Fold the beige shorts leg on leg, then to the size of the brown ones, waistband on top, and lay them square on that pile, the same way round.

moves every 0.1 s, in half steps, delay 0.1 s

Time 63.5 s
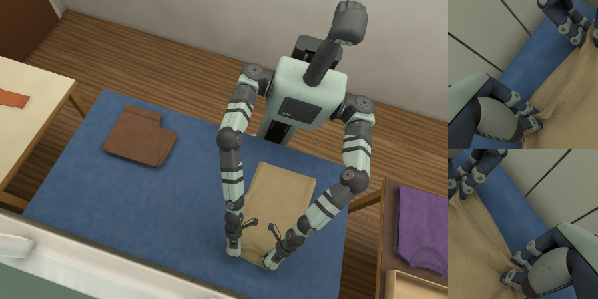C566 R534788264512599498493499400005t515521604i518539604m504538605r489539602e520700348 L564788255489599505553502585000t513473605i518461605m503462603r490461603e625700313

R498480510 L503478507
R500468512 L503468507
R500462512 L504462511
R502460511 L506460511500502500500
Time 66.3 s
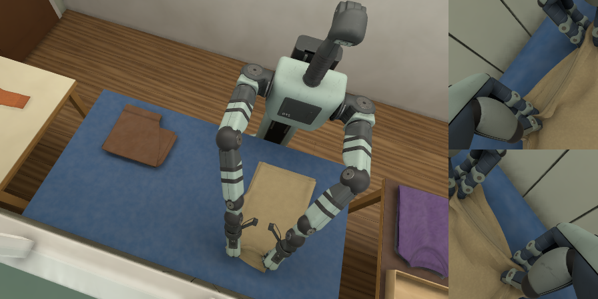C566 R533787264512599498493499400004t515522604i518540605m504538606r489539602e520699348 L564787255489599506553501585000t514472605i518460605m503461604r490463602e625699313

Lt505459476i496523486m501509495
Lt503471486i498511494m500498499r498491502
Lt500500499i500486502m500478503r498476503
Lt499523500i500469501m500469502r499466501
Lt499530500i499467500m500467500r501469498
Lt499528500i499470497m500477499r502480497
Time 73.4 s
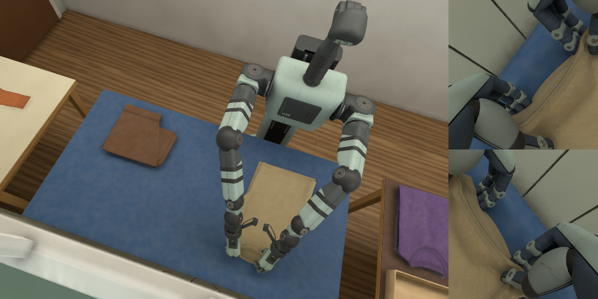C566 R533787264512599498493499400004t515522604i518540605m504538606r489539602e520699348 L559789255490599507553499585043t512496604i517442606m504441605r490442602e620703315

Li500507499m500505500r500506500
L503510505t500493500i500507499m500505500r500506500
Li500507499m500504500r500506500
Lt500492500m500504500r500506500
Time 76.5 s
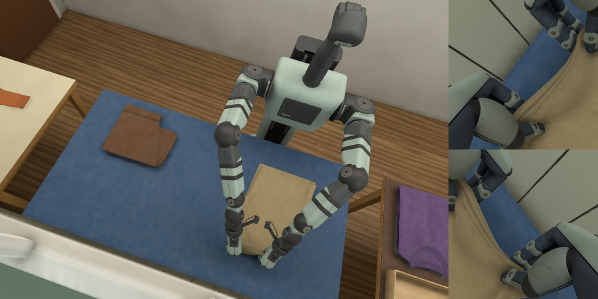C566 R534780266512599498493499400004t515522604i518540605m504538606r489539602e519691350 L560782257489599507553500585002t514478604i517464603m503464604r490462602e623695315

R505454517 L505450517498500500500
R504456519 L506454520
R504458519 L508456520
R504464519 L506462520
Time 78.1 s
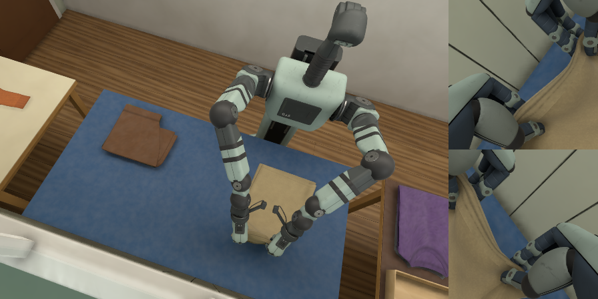C566 R537760275512599498493499400004t515522604i518540605m504538606r489539602e514674357 L563761266489599505553502585002t514478604i517463603m503464604r490462602e631675318

R510470533 L512466531
R510472533 L512466535498500500500
R512472535 L513468535
R512474535500500502500 L513472535
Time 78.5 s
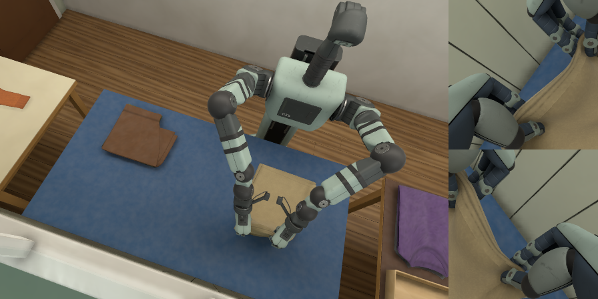C566 R539754281513599497493498400004t515522604i518540605m504538606r489539602e513668362 L566754273489599504553503585002t514478604i517463604m503464604r490462602e635668321

R512476535 L512474533500500502500
R510482531 L513480529e521488506
R507486526 L511484525e518492503
R503492515 L507490516
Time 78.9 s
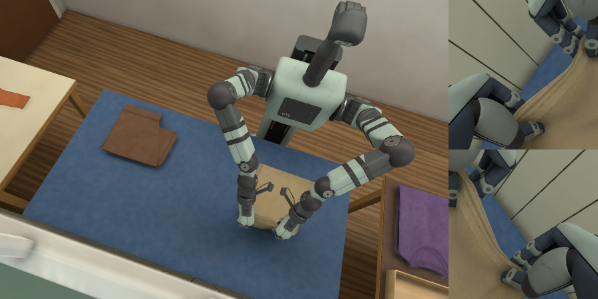C566 R542749288512599496493497400004t515522604i518540605m504539606r489539602e512662366 L568750279488599503553504585002t514478604i517463604m503464604r490462602e640663323

R501496506
R499500504500498500500
hold
L502498502
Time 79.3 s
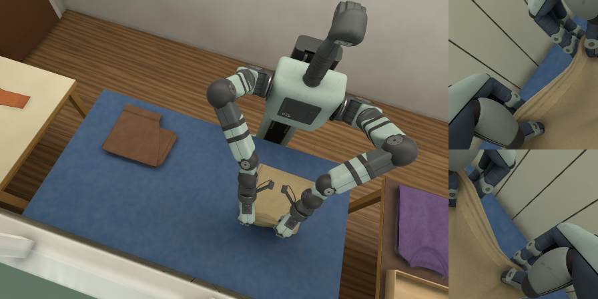C566 R542749289512599496493497400004t515522604i518540605m504539606r489539602e512661367 L568749280488599503553504585002t514478604i518463604m503464604r490462602e641662324

hold
B499500500
B490500500
B475501500
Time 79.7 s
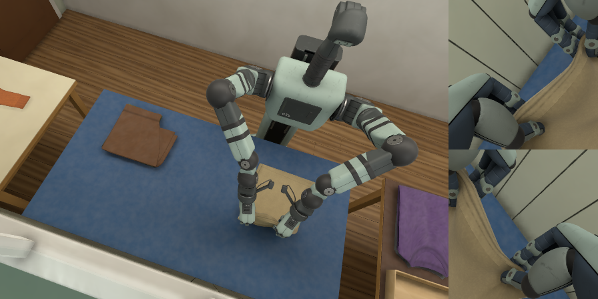C566 R542749289512599497493497400004t515522604i518540605m504539606r489539602e511661368 L568749280488599504553503585002t514478604i518463604m503464604r490462602e641662324

B459501501
B449502501
B446502501
B450502500
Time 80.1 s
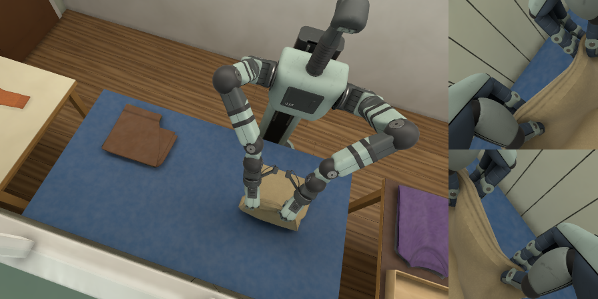C566 R549748307512599496494497400004t515522604i518540605m504539606r489539602e516661382 L575748298488599503553504585002t514478604i518463604m503464604r490462602e647661338

B461501501
B476500501
hold
hold
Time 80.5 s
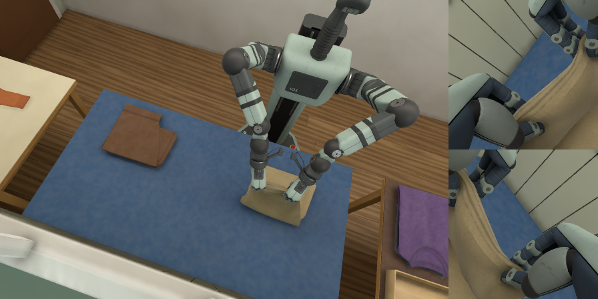C566 R554748321512599496494497400004t515522604i518540605m504539606r489539602e523661397 L580748312488599503553504585002t514478604i518463604m503464604r490462602e652662354

hold
hold
hold
R502494509
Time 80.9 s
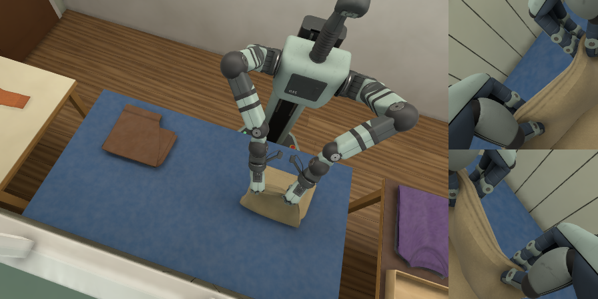C566 R554749319512599497494497400004t515522604i518540605m504539606r489539602e522661397 L580749310488599504553503585002t514478604i518463604m503464604r490462602e652662354

hold
hold
R500500500 L500500500
R501500504 L501500504
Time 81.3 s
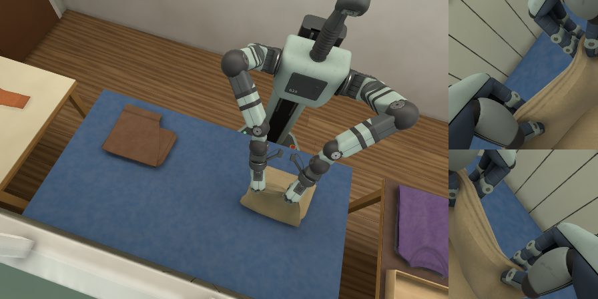C566 R554749319512599497494497400004t515522604i518540605m504539606r489539602e523661397 L580749310488599503553503585002t514478604i518463604m503464604r490462602e652662354

R505506515498500500500 L506504513498500502500
R508514524496500501500 L508512522
R507520528 L509520528496500501500
R508524530496500501500 L510526531
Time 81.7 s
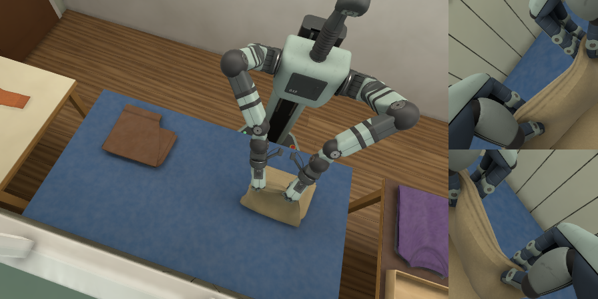C566 R555751322512599495494496400004t515522604i518540605m504538606r489539602e522661398 L581751313487599502553505585002t514478604i518463604m503464604r490462602e653662354

R510528533496500501500 L512528533496500501500
R511530537495500503500 L512528535496500501500
R513532539495500503500 L513530539496500501500
R513532539494500501500 L515532540496500501500
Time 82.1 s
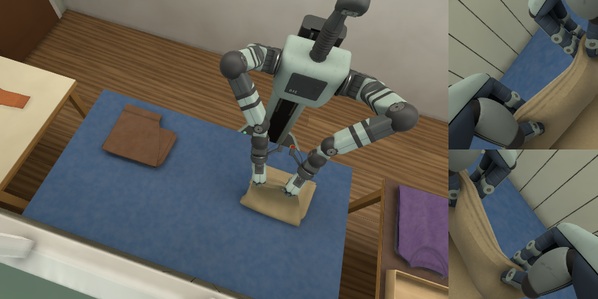C566 R557757329510599492494492400004t515522604i518540605m504539606r489539602e522662397 L583757320487599499553508585002t514478604i518463604m503464604r490462602e652663353

R513534539494500501500 L513532539495500503500
R511532539495500503500 L513532539494500501500
R513532539495500503500 L513530539494500501500
R511530537496502501500 L511530537496500501500
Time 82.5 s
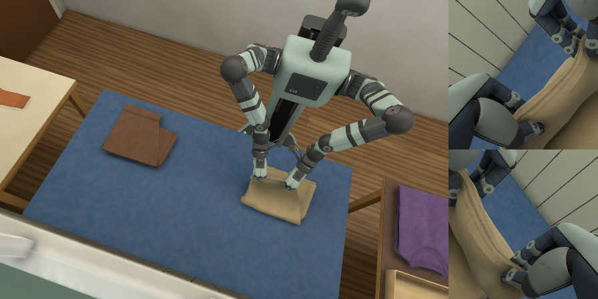C566 R560764336509599488494488401004t515522604i518540605m504539606r489539602e522665395 L586764327486599495552512584002t514478604i518463604m503464604r490462602e651665352

R510528534496500501500 L512528533496500501500
R510526533496500501500 L510526531496500501500
R509524528495500503500 L509522528
R508520524 L508516524498500502500
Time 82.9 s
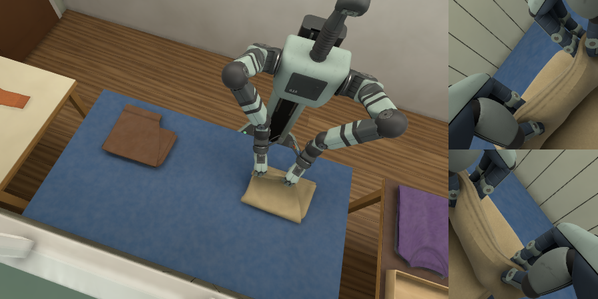C566 R562770343508598484493485401004t515523604i518540605m504539606r489539602e523668392 L588770334485598491552515584002t514477604i518463604m503464604r490462602e647669351

R505510515 L505510515
hold
hold
hold
R502506509 L504504509
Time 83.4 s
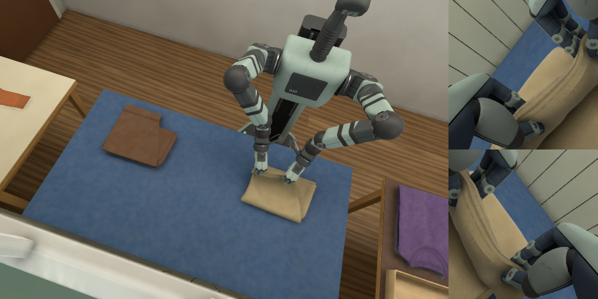C566 R563772345507598484493484401004t515523604i518540605m504539606r489539602e525670390 L588773336484598491552516584002t514477604i518463604m503464604r490462602e645671350

R505512517 L507512518
R508518524 L508518524
R507522526 L509520528e494522491
R509524528 L508522530
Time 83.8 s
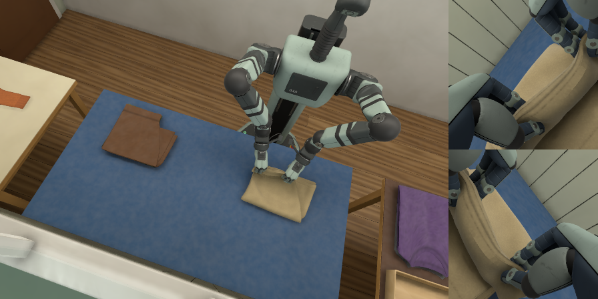C566 R564775348507598484493484401004t515523604i518540605m504539606r489539602e526672388 L590776339484598491552516584002t514477604i518463604m503464604r490462602e644673349

R508524530e503530484 L510524531
R509524528e503532484 L510524531
R509524528e507528485 L508522530
R507520526e513524486 L507518526
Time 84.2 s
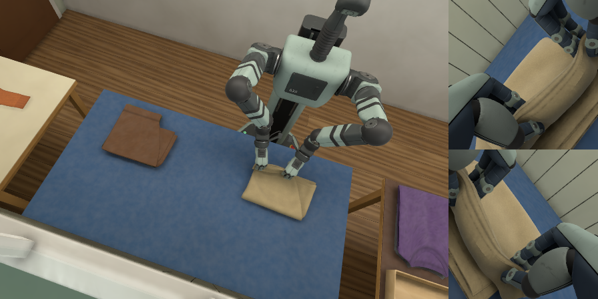C566 R566781354507598484493484401004t515523604i518540605m504539606r489539602e527677385 L592781345484598491552516584002t514477604i518463604m503464604r490462602e640678348

R506516522 L506514522
R506508511498500500500 L505508515
hold
R502500502500500500500
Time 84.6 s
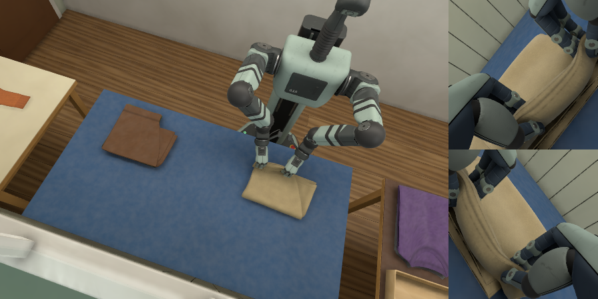C566 R567784357507598483493483402004t515523604i518540605m504539606r489539602e529681383 L593784348484598490552517584002t514477604i518463604m503464604r490462602e637682347

hold
Rt503540480i496477486 Lt504461481
R500500502504500499500t501531487i498487493m500496496r500506501 L501500504506500499500t502470488i498510494m501501497r499493501
R500500502511500498500t498510497i500508500m499515501r498518501 L501500504511500498500t500491498i500489501m500484501r499483501
R502500502t497492501i500524502m500525501r500526500 Lt499509501i501473502m500475501r499476500
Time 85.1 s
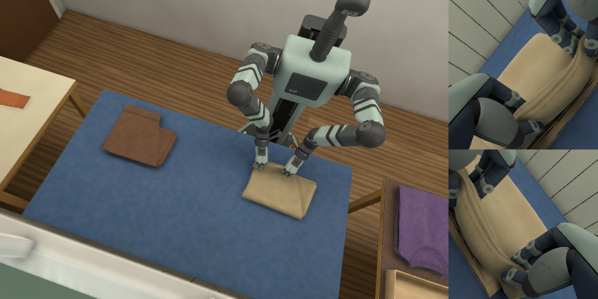C566 R566784357508599486493486401005t515523604i518541605m503541606r489542603e529681383 L593784349485599493552514584003t514476604i518461604m503461604r489458603e637681347

Rt497487500i499522500m501520499r501519500 L499498504502502498500t498514501i499475501r500482500
Rt498484501i499521498m501515498r502508499 Lt499517501i499479499m500483500r501491499
Rt499492499i499509498r501505499 L500498502t499507500i499492499m500492500r501494499
Rt500498500i500502500m500503500 Lt500501500i500499500
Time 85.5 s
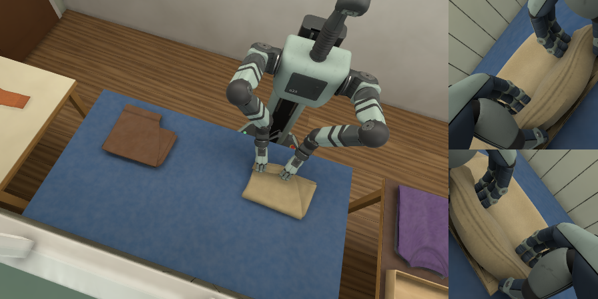C566 R567784357508599488493489401040t512512604i517566605m504564605r490562603e528680384 L593784349486599496553511584041t512488605i518434605m503436605r489438603e639680347

Rt500501500 Lr500496500
hold
Rt500501500
R504498501
hold
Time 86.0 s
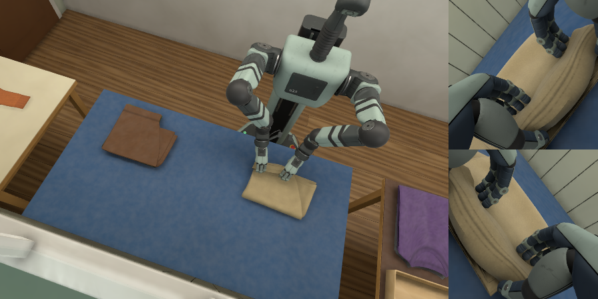C566 R567784357508599488493488401041t512512604i517566606m504566605r489566602e528680384 L593784349486599496553511584041t512488605i518434606m503434605r489434602e639680347

hold
hold
R502500509502500498500t500497500i500503500m500504500r500503500 L502500509502500498500t500503500i500497500m500497500r500497500
R505500515507500497500t500493500i500507500m500507500r500507500 L505498515504500499500t500506500i500493500m500493500r500493500
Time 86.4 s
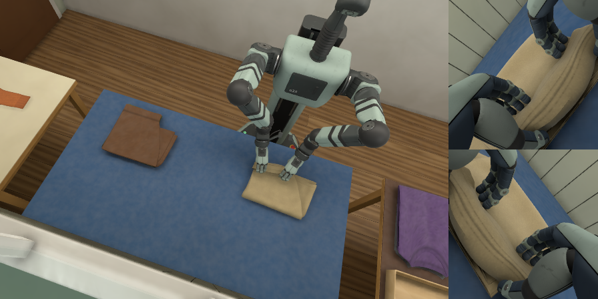C566 R567784357509599488493489401041t512512604i517566606m504566605r489566602e528680383 L593784349486599496553511584041t512488605i518434606m503434605r489434602e639680347

R504498519509500498500t500490500i500510500m500510500r500510500 L506498520507500497500t500509500i500490500m500490500r500490500
R506496520507500497500t500489500i500511500m500511500r500511500 L506498520509500498500t500511500i500489500m500489500r500489500
R508498522509500498500t500489500i500511500m500511500r500511500 L506498522509500498500t500512500i500489500m500489500r500489500
R508500524511500498500t500491500m500508500r500508500 L508498522509500498500t500509500i500492500m500492500r500492500
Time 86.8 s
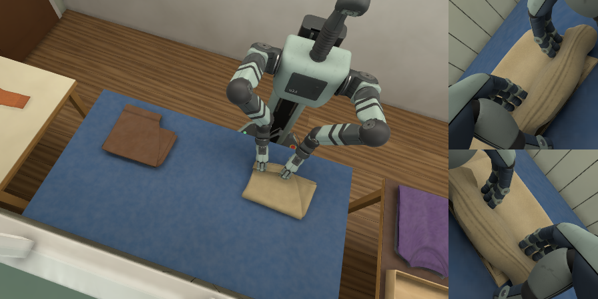C566 R568784361511599493493494400063t512502604i517578606m503577606r489578602e528679384 L594784353488599501553506585063t512498605i518423606m503423606r489422603e639679347

R508498524511500498500 L510500524511500496500
R507498526509500498500 L510498524511500496500
R509498526511500496500 L509498526511500496500
R509500526511500496500 L509498526511500498500
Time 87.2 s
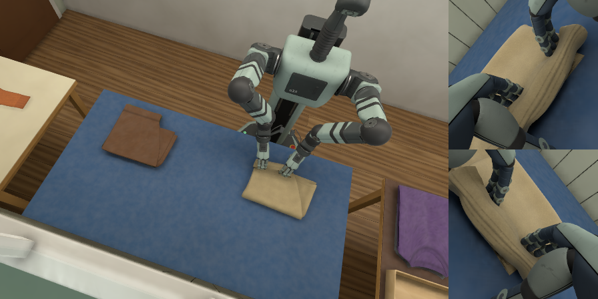C566 R570784366513599501493502400076t512495604i517583606m503583606r489584602e529677384 L596784358490599509553498585076t512505605i518417606m503417606r489416603e640678348

R509498526511500496500 L509498526511500498500
R509498526511500498500 L510498524511500496500
R508498524511500498500 L509500526511500496500
R508500524509500498500 L510500524509500498500
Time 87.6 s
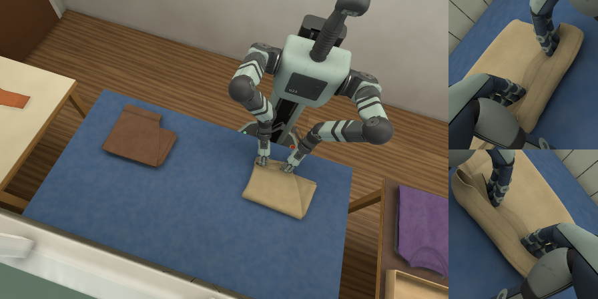C566 R572784372515598509493510401076t512494604i517583606m503583606r489584602e530676385 L598784363493598517553490584076t512505605i518416606m503417606r489416603e640677348

R508500524509500498500 L508500522509500498500
R506500522509500498500 L506498520509500498500
R507500518509500498500 L506498520507500497500
R505500515507500497500 L505500515507500497500
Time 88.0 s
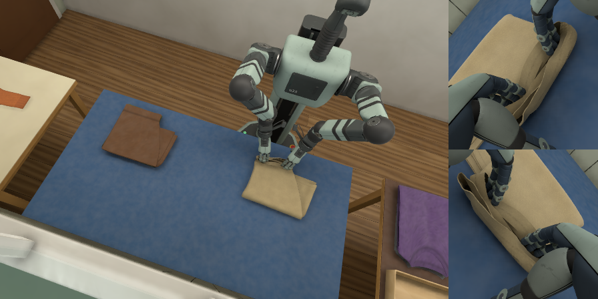C566 R573784376517597515493517402076t512494604i517583606m503584606r490584602e530675385 L600784367494597523552483583076t512505605i518416606m503417606r489416603e641676348

R504498511 L504500511
hold
hold
hold
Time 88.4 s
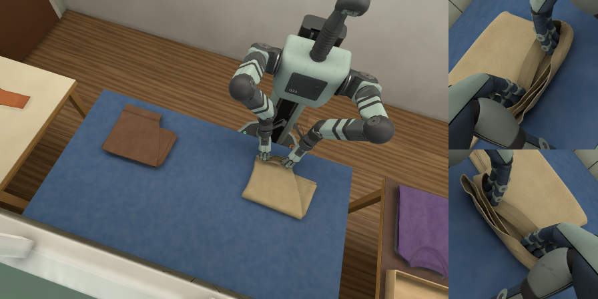C566 R574784378518597517493519402076t512494604i517583606m503584606r490584602e530675385 L601784369495597525552481583076t512505605i518416606m503416606r489416603e641676348

hold
R503500507504500499500 L501498506502500498500
R504498511509500498500 L504496511507500497500
R503496515509500498500 L505496515509500498500
R505494517511500498500 L507496518511500498500
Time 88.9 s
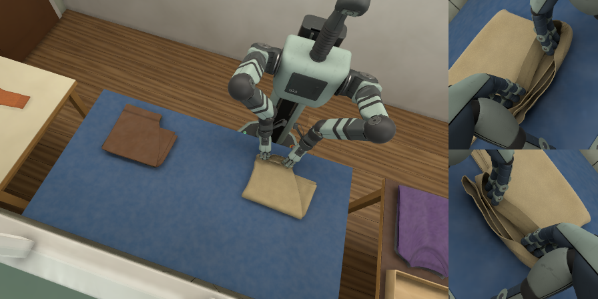C566 R574784379520596521494522403076t512494604i517583606m503584606r490584602e529675385 L601783370497596528552478582076t512505605i518416606m503416606r489416602e641675349

R506496520511500496500 L506496520513500496500
R506496520511500496500 L508494520513500496500
R506496522513500496500 L506494520513500496500
R506494520513500496500 L506494520511500496500
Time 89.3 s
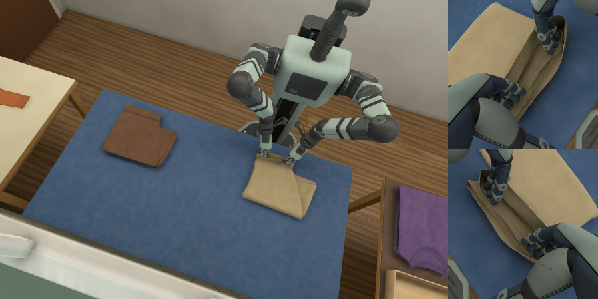C566 R575783383522593528495530405076t512494604i517583606m503584606r490584602e528674386 L603783374499593536551469580076t512505605i518416606m503416606r489416602e644674348

R506494520513500496500 L506496520511500496500
R505496517511500496500 L507496518511500496500
R505496515509500498500 L505496515511500496500
R504498513509500498500 L506496513509500498500
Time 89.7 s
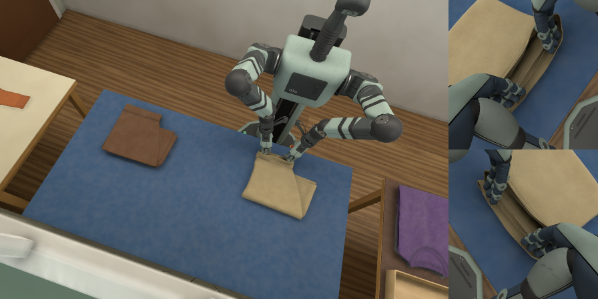C566 R577782387525590536495539408076t512494604i517583606m503584606r489584602e526673388 L604782378502590544550461577076t512505605i518416606m503416606r489416603e646673349

R502498509
hold
R502498502
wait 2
R502496502 L502496502e507504497
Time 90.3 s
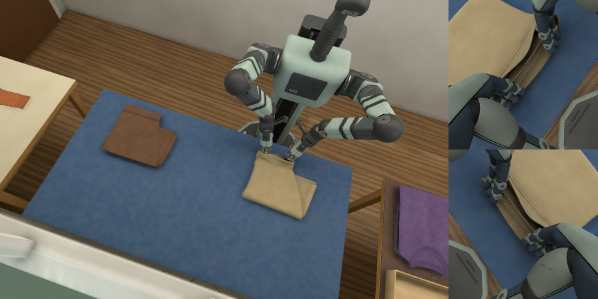C566 R577781388526588539496542409076t512494604i517583606m503584606r489584602e526672388 L605781379502588547550459576076t512505605i518416606m503416606r489416603e647673348

R500484502e494492501 L500484502e507492497
R500468502e492474500 L500468502e502472498
R500456502e496460501 L500456502e500458500
R502452502e500454502 L501452504e502454500
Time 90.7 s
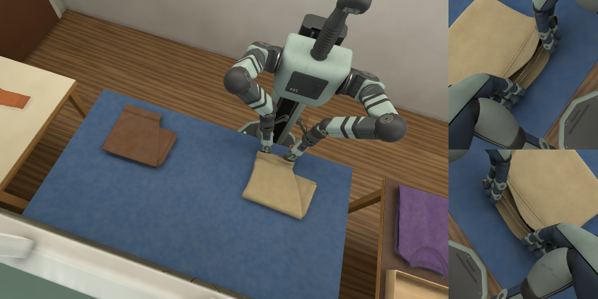C566 R577778388526588539496541409076t512494604i517583606m503584606r489584602e525669388 L605778379502588547550459576076t512505605i518416606m503416606r489416603e648670348

R502456502e500460500 L501456504e502458500
R502470502e499472496 L502470502e501472496
hold
L500498500
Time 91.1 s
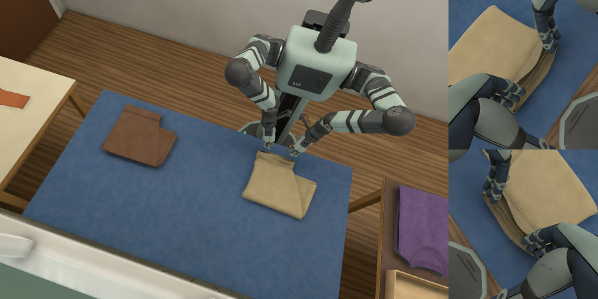C566 R577769388525588539496541409076t512494604i517583606m503584606r489584602e525661388 L605769379502589546550459576076t512505605i518416606m503416606r489416603e647661348

hold
hold
hold
R494496487498502502500t500502500i500499500m500499500r500498500 L503496484498500500500t500499500i500501500m500501500r500501500
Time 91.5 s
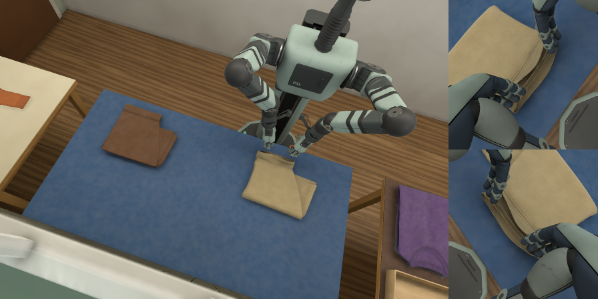C566 R577769388526588539496542409076t512494604i517583606m503584606r489584602e525661388 L605769379502588547550459576076t512505605i518416606m503416606r489416603e647661348

R488494467495502503500t500506500i500496500m500495500r500495500 L505496464494498499500t500495500i500505500m500505500r500505500
R486494457495504505500t500509500i500492500m500492500r500492500 L508496451492498498500t500492500i500508500m500508500r500508500
R485496452495504507500t500511500i500490500m500489500r500490500 L508496447492498498500t500490500i500510500m500510500r500510500
R483496450493504507500t500511500i500490500m500489500r500489500 L508496440492498498500t500490500i500510500m500511500r500511500
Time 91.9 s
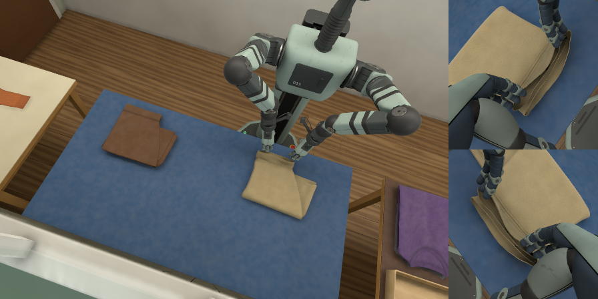C566 R575768382524590537493539408066t512500605i517579606m503579606r490579602e525659389 L606769373503590544549461578067t512500605i518422606m503421606r489420602e651660348

R482496446493504507500t500505500i500492500m500495500r500495500 L506496438490498500500t500492500i500504500m500505500r500504500
R479496441493506507500t500504500i500497500m500495500r500495500 L505496434488498500500t500498500i500503500m500505500r500504500
R479496439492506509500t500501500i500501500m500499500 L504496429488498498500t500498500i500503500r500503500
R480496437492506509500t501511499i500496499m500496499r500498500 L502498427488496498500i500501500m500501500
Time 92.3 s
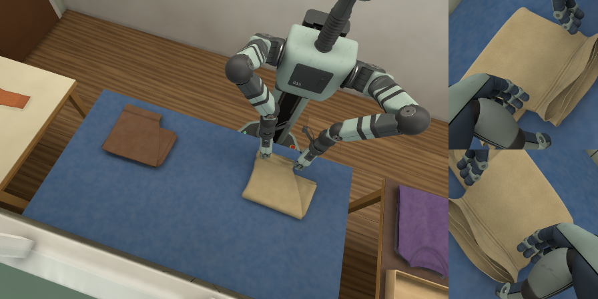C566 R571768370521593532488534407048t512509605i517569606m503570606r490570602e525658389 L607768359502593537548466581049t512491605i518430606m503430606r489429603e657659348

R479498433490506508500t500501500i500499500m500499500 L500498425488496498500t501484498i500508499m500505499
R479500433490506508500t500505500i500497500m500498500 L498498426488498498500t500500499i500501500m500501500e507510495
R481500433490506508500t500496500i500501500m500501500 L494500425488498500500t500495499i500504499m500502499
R481502433490506508500e509518487 L494504425488496500500t500506500i500497500m500498500
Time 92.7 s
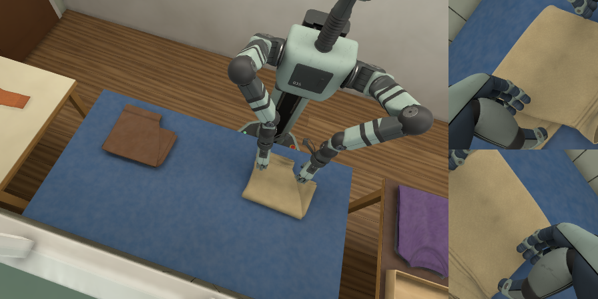C566 R565768356516595525482528406041t513513604i517567606m504567605r490568602e528658388 L606768342503595530546472585036t513483604i518435605m503434605r489432603e659660348

R480506435490506508500t500497500 L494506427488496498500
R482510437493506507500 L491510429488498498500
R481512439493506507500 L491512431488498500500
R483516442492506509500 L492516435490496500500
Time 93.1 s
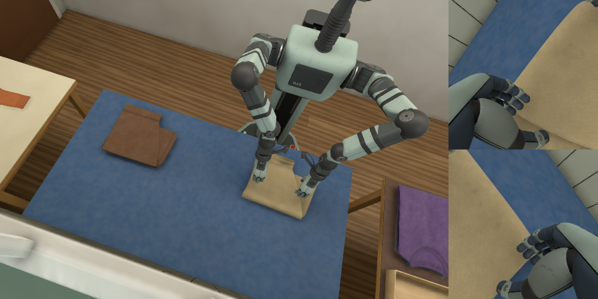C566 R561769341511598519477521405044t513511604i517568605m503568605r490568602e530662385 L605769325503598522543479588043t513488604i518433605m503432605r489432603e657663347

R484516444490504508500 L492516439490496498500
R486516448493504507500 L489516443490498498500
R485516454493504505500 L488516449490498500500
R488514459493504505500 L491514453490498500500
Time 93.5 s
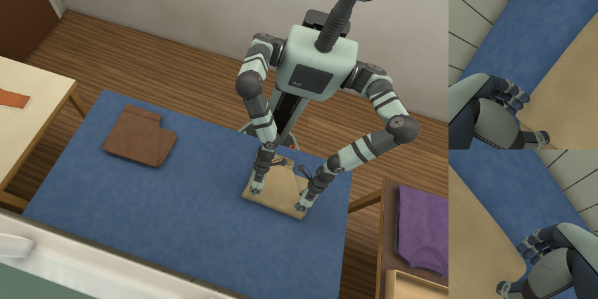C566 R557773328506599513472515405044t513511604i517568605m503568605r490568602e535667381 L603773312504599515541485590044t513488604i518432605m503432605r489432603e653668345

R490512466493504505500 L491512462492498498500
R496506481 L494506478
hold
R500498502 L500498502
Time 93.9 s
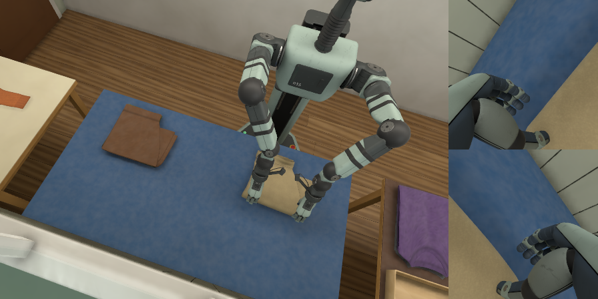C566 R554776320504599510470510405044t513511604i517568605m503568605r490568602e537672379 L601776303504599510540489591044t513488604i518432605m503432605r489432603e649672344

hold
R500502502 L500500502
R500514502 L500514502
R500526502 L500528502
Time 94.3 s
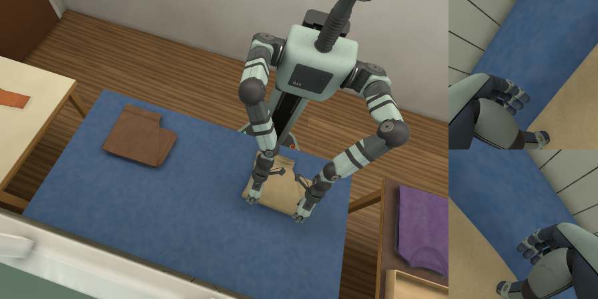C566 R554776320504599509470510405044t513511604i517568605m503568605r490568602e537672379 L601776303504599510540489591044t513488604i518432605m503432605r489432603e649672344

R500536500 L498536502
R500540500 L498538502
R500536500 L498536502
R502532500 L500532502
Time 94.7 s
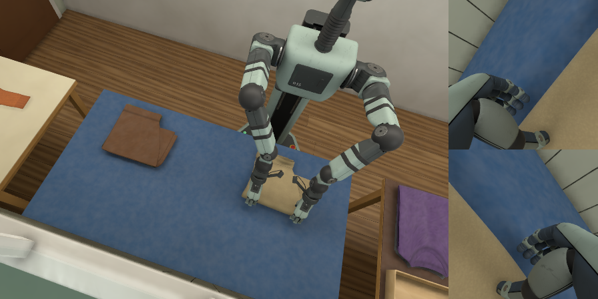C566 R554783320504599510470510405044t513511604i517568605m503568605r490568602e538678377 L600783303504599510540489591044t513488604i518432605m503432605r489432603e647678343

R502522502 L500522502
R500512502 L500512502
R499508504 L500508502
R499508504 L502508502
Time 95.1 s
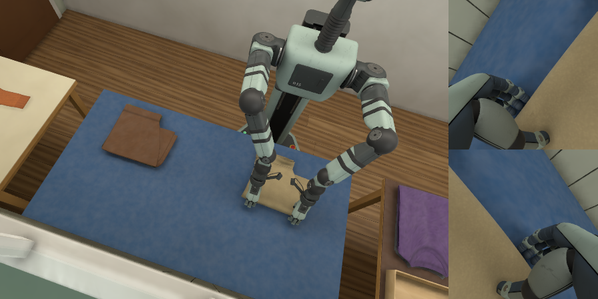C566 R554788320504599509470510405044t512511604i517568605m503568605r490568602e539682376 L600788302504599510540489591044t513489604i518432605m503432605r489432603e646682342

Lt500501501
hold
hold
R501508504 L501508504
